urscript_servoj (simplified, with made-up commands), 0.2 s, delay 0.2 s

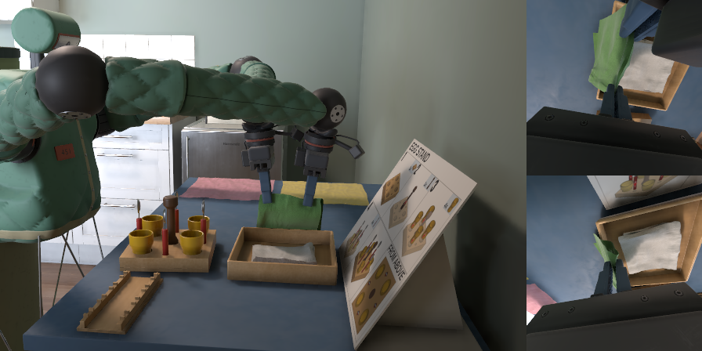R joints 112 36 -112 85 -62 85 36, 861 -189 122, -15 9 -98, 12 -99 -11, 8. L joints 108 9 -101 89 99 -79 87, 769 -197 122, 15 -3 -99, 13 -99 5, 3. Torso joints 462. Base. Camera 994 -1276 419, -21 95 -22, 98 22 2
right: servoj([1.9529, 0.6202, -1.9630, 1.4819, -1.0848, 1.4837, 0.6355])
right: rq_move(236)
left: servoj([1.8780, 0.1542, -1.7541, 1.5607, 1.7277, -1.3855, 1.5147])
left: rq_move(249)
set_torso([0.462])
set_base([0.000, 0.000, 0.0000])

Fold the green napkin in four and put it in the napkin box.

right: servoj([1.9189, 0.6730, -1.9516, 1.4774, -1.0818, 1.4601, 0.5784])
right: rq_move(240)
left: servoj([1.8499, 0.0992, -1.7568, 1.5097, 1.7076, -1.3749, 1.5220])
left: rq_move(254)
set_base([0.000, 0.000, 0.0001])
